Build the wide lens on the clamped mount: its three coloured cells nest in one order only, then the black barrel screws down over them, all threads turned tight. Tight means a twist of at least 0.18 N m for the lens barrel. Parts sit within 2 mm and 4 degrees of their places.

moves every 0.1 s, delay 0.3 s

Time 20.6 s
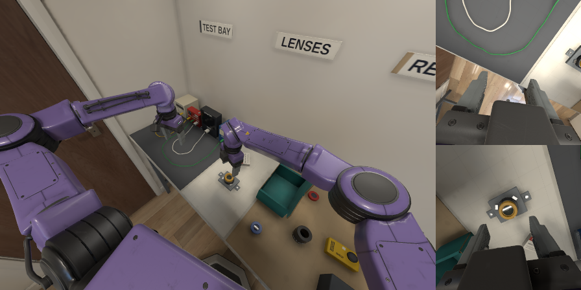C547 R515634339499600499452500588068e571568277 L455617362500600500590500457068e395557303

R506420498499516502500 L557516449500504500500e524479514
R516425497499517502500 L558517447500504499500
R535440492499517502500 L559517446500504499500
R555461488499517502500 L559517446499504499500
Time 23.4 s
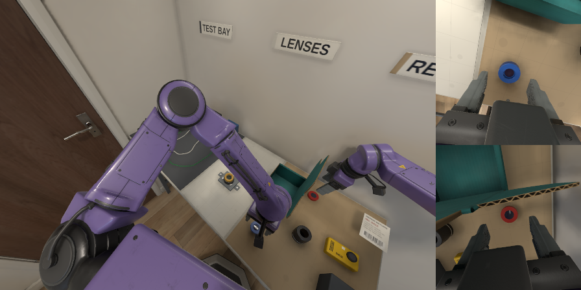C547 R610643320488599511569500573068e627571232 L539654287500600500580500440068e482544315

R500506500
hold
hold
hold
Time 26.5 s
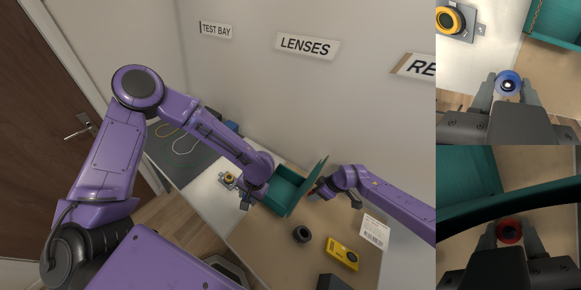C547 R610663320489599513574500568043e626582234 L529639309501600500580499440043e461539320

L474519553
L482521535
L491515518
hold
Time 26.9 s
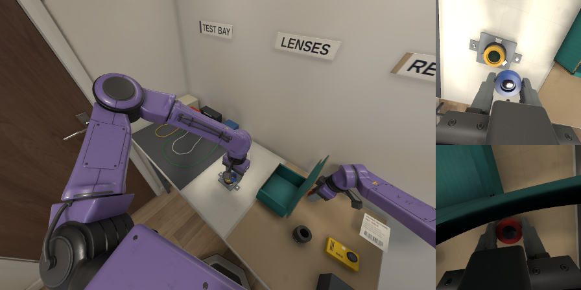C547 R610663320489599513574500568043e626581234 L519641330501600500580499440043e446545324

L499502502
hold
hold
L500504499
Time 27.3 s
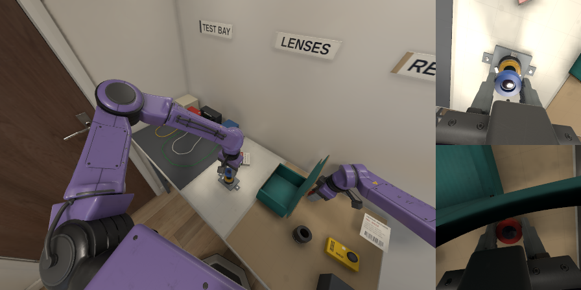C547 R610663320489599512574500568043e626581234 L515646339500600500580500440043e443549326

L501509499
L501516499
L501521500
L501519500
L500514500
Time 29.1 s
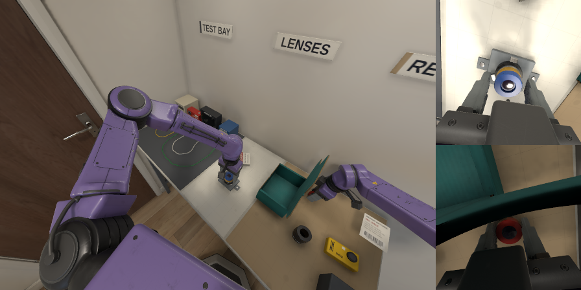C547 R610663320489599512574500568043e626581234 L515655339500600500580500440059e446554328

R499445500500488500500e503480494 L481456510e471482490
R499431499500483500500 L463458520e456488488
R498423499500480500500 L447468529e444497486
R498420500499478500500 L434480535e440505484
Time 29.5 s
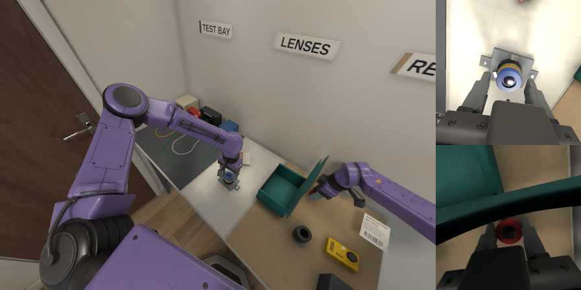C547 R610660320489599512573500568043e627579233 L515651339500600500580500440059e444551327

R498418500499477500500 L430486538e440511482
R499418500499477500500 L428489539e445515481
R499418499500476500500 L428490539e450518480
R498418499500476500500 L428491539e456519480
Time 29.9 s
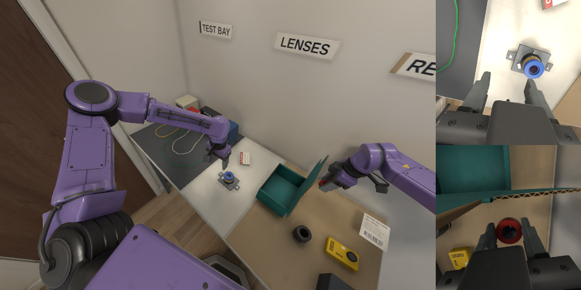C547 R610638320487599511559499581043e627570232 L503639346501600500580500440059e427548323

R493421500500476500500 L428491538e461519480
R476433504499474500500 L430491538e468518482
R456449508499473500500 L434493535e475517485
R437469512500473500500 L447494529
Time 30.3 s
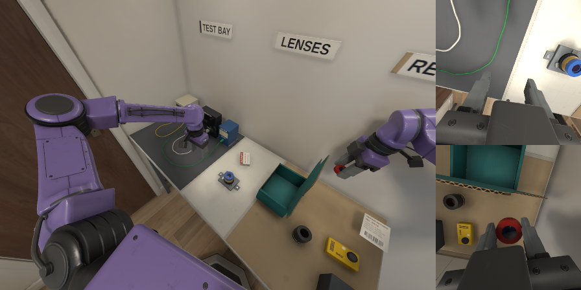C547 R610611319485599506536500593043e625559232 L480634359501600500580499440059e410554316

R427485514500475500500 L462496521
R423495515500476500500 L479497512
R422500515500477500500 L490499505
R422500515500477501500
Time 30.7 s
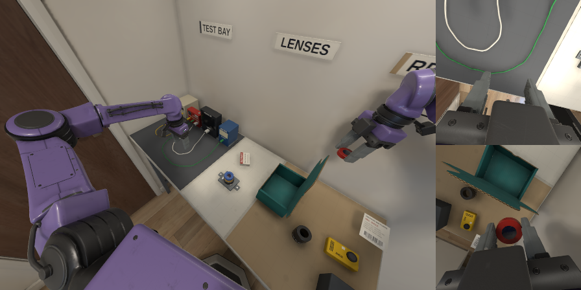C547 R601590321484599501507500600043e618549239 L458632370501600500580499440059e400559311

R421500515500477501500
R421500515500477501500
R420501516501477500500 L500500500
R421501516501478500500
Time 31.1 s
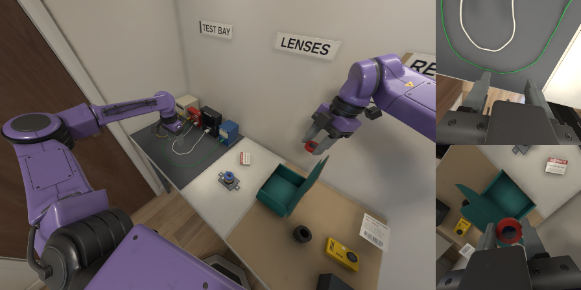C547 R576588326485599496479501598043e608546250 L450631374501600500580499440059e399560310

R421500516501478500500
R422502515500477501500
R424507515500476501500
R436525512500474501500
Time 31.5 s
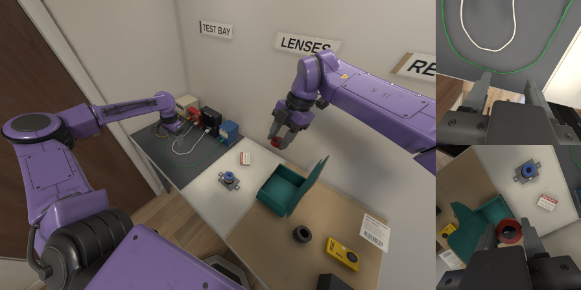C547 R547588331486599491451501587043e593545262 L450631374500600500580500440059e399560310

R452545510501473500500
R473564506501474500500
R489574503501475501500
R499579501501477501500
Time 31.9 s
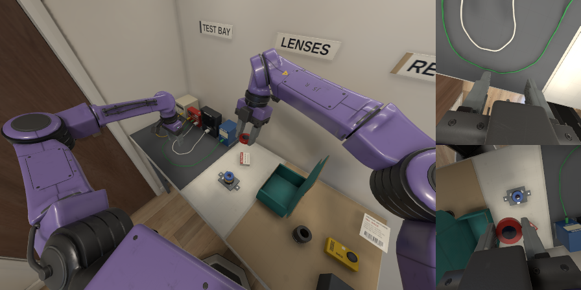C547 R525589336488599488432501574043e570547271 L450631374500600500580500440059e399560310

R502581500501477500500
R502578499500478500500
R501572499500479500500
R501557499500484500500
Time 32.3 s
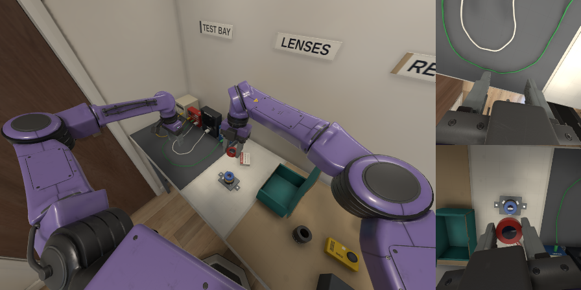C547 R515609338492599485414501550043e566558276 L450631374500600500580500440059e399560310

R501540500501489500500
R501522500501494500500
hold
R500502499500499500500
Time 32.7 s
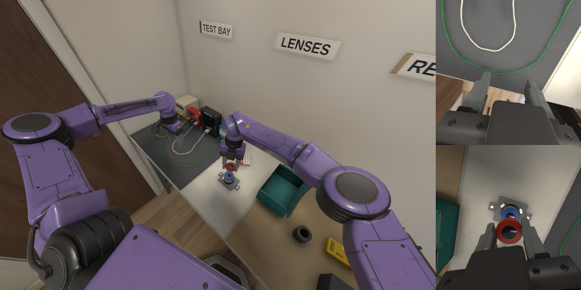C547 R515637337496599483403500525043e564570278 L450631374500600500580500440059e399560309

hold
hold
hold
R500504500
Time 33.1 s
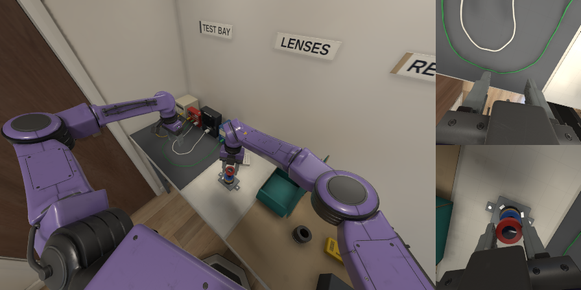C547 R515643338497599484402500520043e564573278 L450631375500600500580500440059e399560310

R499508500
R499516500
R499521500
R500520499
R500515499
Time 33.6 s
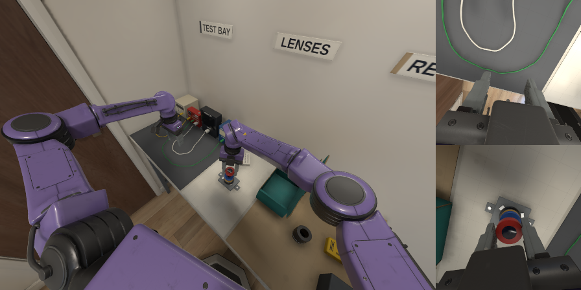C547 R515644338497599484402500520043e563574278 L450631375500600500580500440059e399560310

hold
R500503500
hold
hold
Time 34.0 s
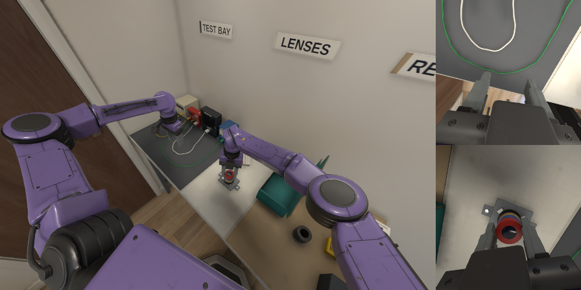C547 R515650337497599484402500520043e562578278 L450631374500600500580500440059e399560310

R500501500500500500516
hold
hold
hold
R500498499500500500517
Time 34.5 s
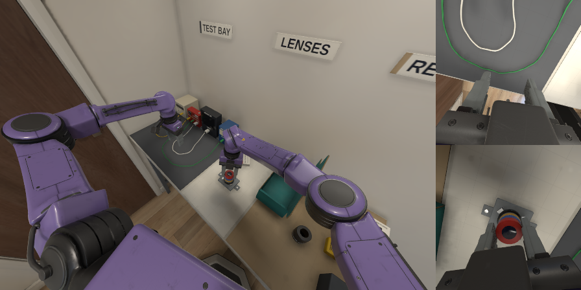C547 R515650338497599484402500520044e562578278 L450631375500600500580500440059e399560310

R500491499
R500480500500498500500
R500461500501493500500
R501443500501486500500
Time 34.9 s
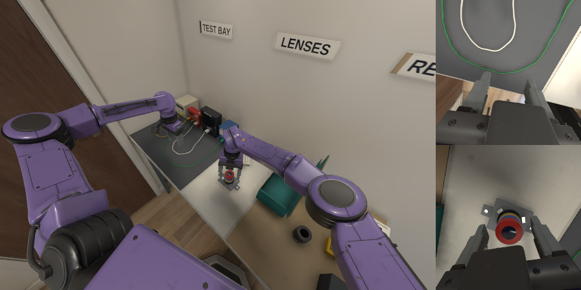C547 R515651337497599484402500520076e562578278 L450631374500600500580500440059e399560310

R501428500501479500500
R501420500501474500500
R501417500502471500500
R501416500502469500500
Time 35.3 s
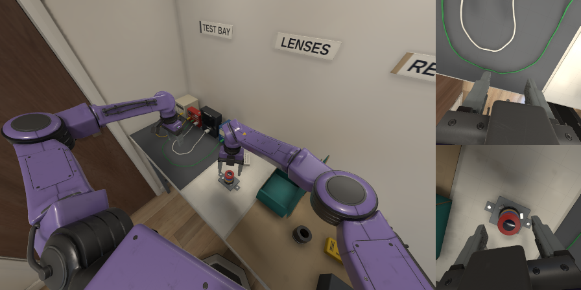C547 R515640337498599485401500514076e564572278 L450631374500600500580500440059e399560309

R503417498502468500500
R507420494501467500500
R522435481501466501500
R539454466501465501500
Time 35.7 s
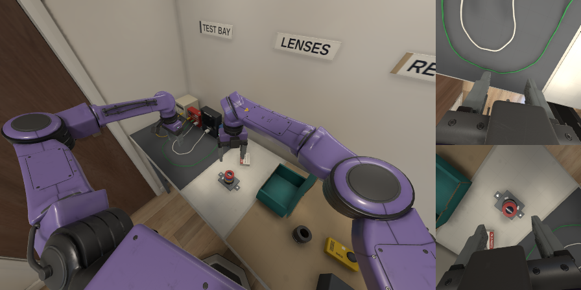C547 R515614338502599487402500482076e562557276 L450631374500600500580500440059e399560310

R554475454501466501500
R562488447501467502500
R564496444501468502500
R563500443500469502500
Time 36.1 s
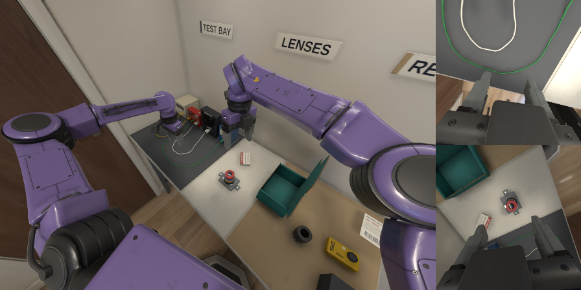C547 R521591333506599491415500447076e567543270 L451631374501600500580500440059e400560310

R562501443500469501500
R562502443500469501500
R563501443500469501500
R564502443499469502500
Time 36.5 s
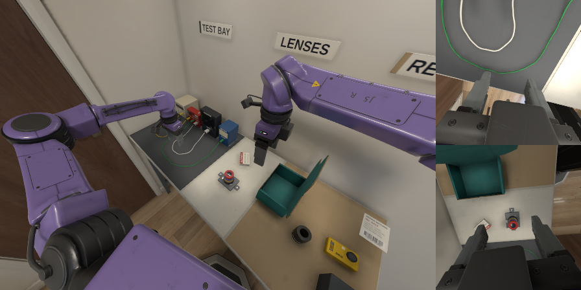C547 R541588316507600496441501420076e593536256 L450631375500600500580500440059e399560310

R563504443499469502500
R560509445499468502500
R549529454499466502500
R536550466499465502500
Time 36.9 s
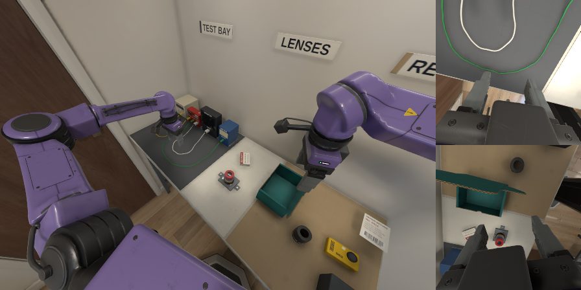C547 R562588298507600499472501404076e613537235 L450631375500600500580500440059e399560310

R520570481498465501500
R509580492498467501500
R502583497498468501500
R499583499499469502500
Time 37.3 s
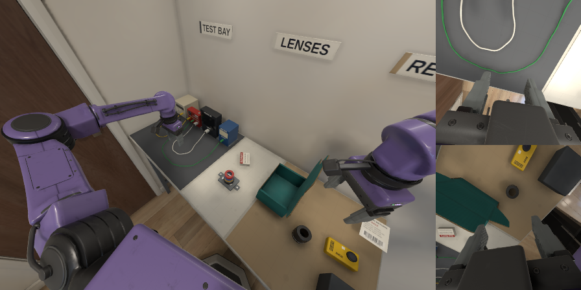C547 R578592284504600501505501400076e625546214 L450631375500600500580500440059e399560310

R499581498499471502500
R499576498500473502500
R500561499500478501500
R500544500500484501500
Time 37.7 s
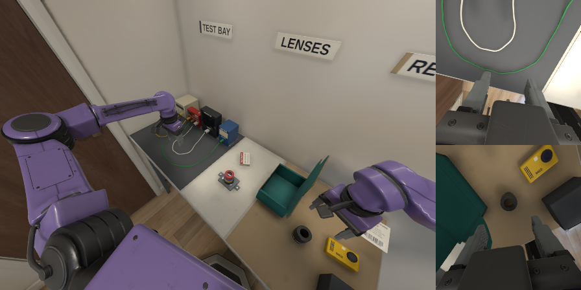C547 R581621280502600500546499411076e629556212 L450631374500600500580500440059e399560309

R499524500
R499511499500496500500
hold
hold
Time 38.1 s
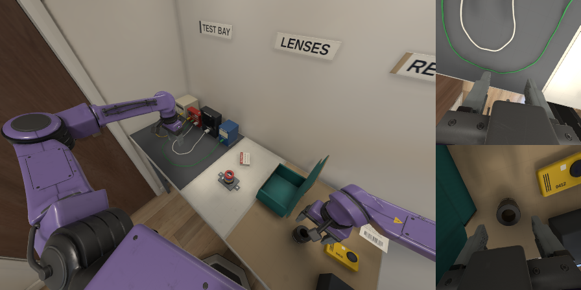C547 R581641280501600500566500425076e630562217 L450631375500600500580500440059e399560310

hold
hold
R500503500
R500507500e501507501
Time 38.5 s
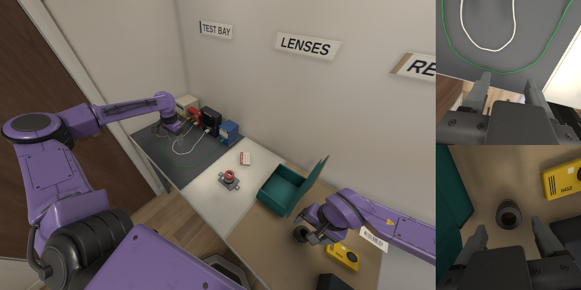C547 R581646280500600500571500429076e630563218 L450631375500600500580500440059e399560310

R500515499
R501522499
R501527499
R500528500
R500523500
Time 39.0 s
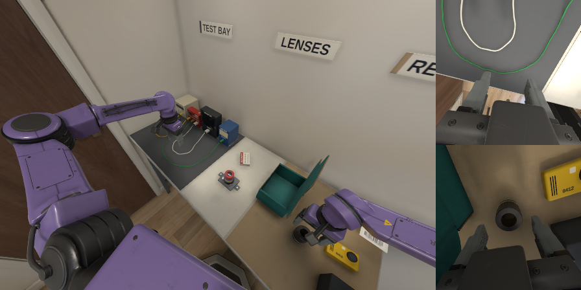C547 R581648280500600500571500429076e630564218 L450631375500600500580500440059e399560310

R500517499
hold
hold
hold
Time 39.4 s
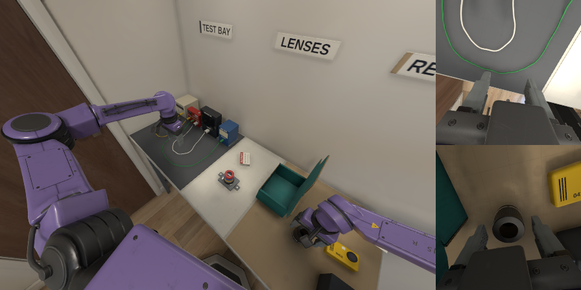C547 R581656280500600500571499429076e630568221 L450631374500600500580500440059e399560310

R500500500500500500462
hold
hold
hold
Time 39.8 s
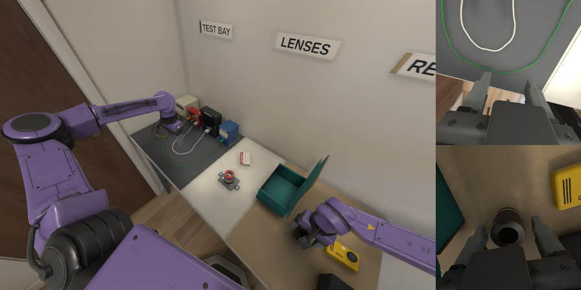C547 R581659279500600500571500429076e630568221 L450631375500600500580500440059e399560310

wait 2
R500491500
R500481500
R500460501500499500500
R500443500500498500500
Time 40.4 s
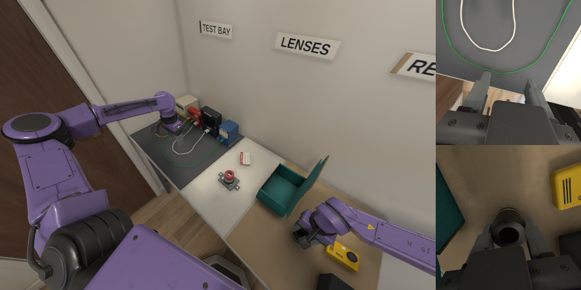C547 R581659279500600500571500429051e630568221 L450631375500600500580500440059e399560310

R499428500500496500500
R499421499500495500500
R499418499499495500500
R500417500499495500500e495476485
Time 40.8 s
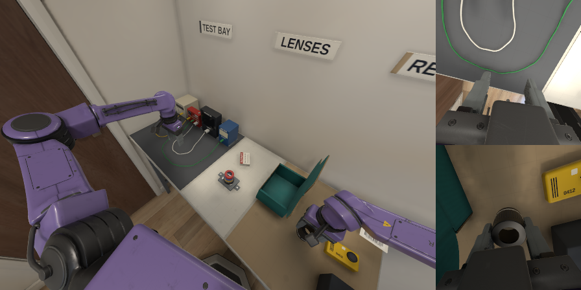C547 R581645280500600500571500430051e630564218 L450631374500600500580500440059e399560310

R500416500499495500500
R498417501500495500500
R492420506500495500500
R483427515500495500500
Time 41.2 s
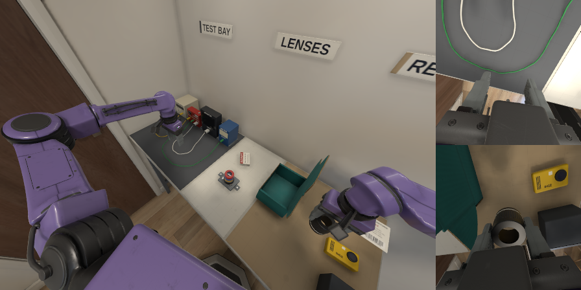C547 R581619280500600500575500434051e629555212 L450631375500600500580500440059e399560310

R467446529499495500500
R452468543499495500500
R442487552500495500500
R438496557500495501500
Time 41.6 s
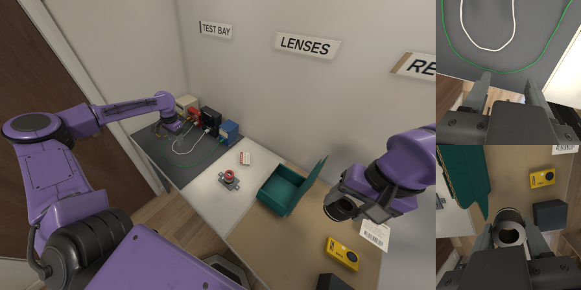C547 R578593282500600501579500439051e625546212 L450630375500600500580500440059e399560310

R437500557501495501500
R437501556501495501500
R437501556501495501500
R437501556501495501500
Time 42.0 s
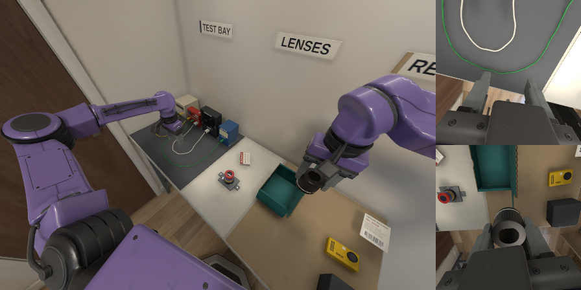C547 R560587298501600499582499443051e615536230 L450631374500600500580500440059e399560309

R436501557501495501500
R437503557501495500500
R438508556501495500500
R443518552502495500500
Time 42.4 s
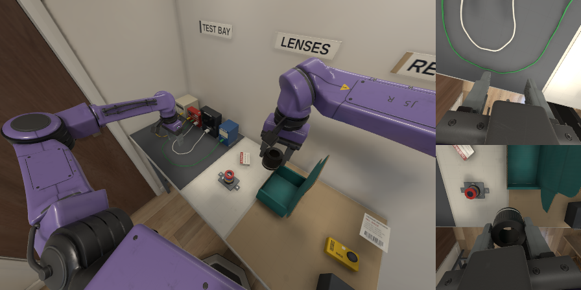C547 R542587314500600499585499447051e597534251 L450631375500600500580500440059e399560310

R456539539502495501500
R473560525502494501500
R488575512501494500500
R497581505501495500500
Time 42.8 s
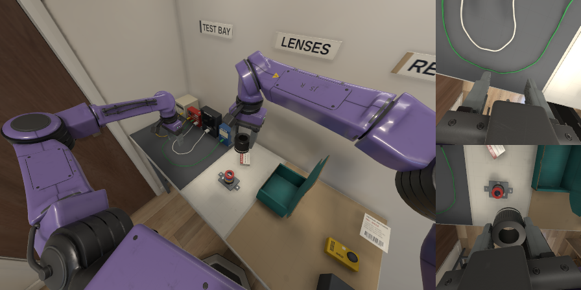C547 R522589332501600499588499452051e573539266 L450631374500600500580500440059e399560310

R500581501500495500500
R500577499500496500500
R499561499500497500500
R499543499501498500500
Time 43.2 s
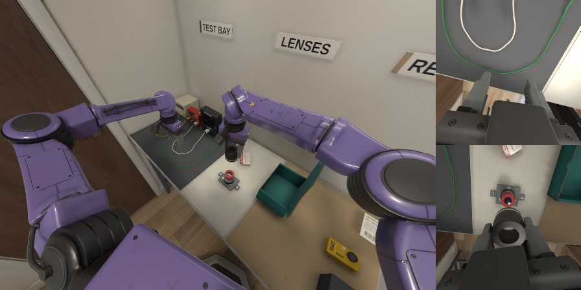C547 R515610339500600500591500458051e567550273 L450631374500600500580500440059e399560309

R500524499
hold
hold
hold
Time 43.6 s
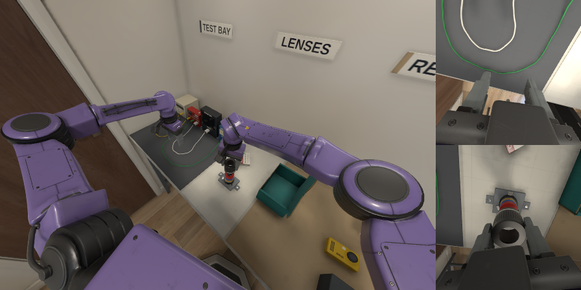C547 R515632339500600500592499461051e569561276 L450631374500600500580500440059e399560309

hold
R500503500
R500507500
R500513500
R500518500
R500519500
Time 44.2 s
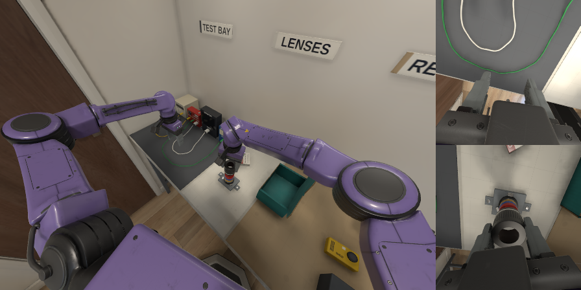C547 R515635339500600500592500462051e569563276 L450631374500600500580500440059e399560310

R500518500
R500520500
R501522500
R501523500
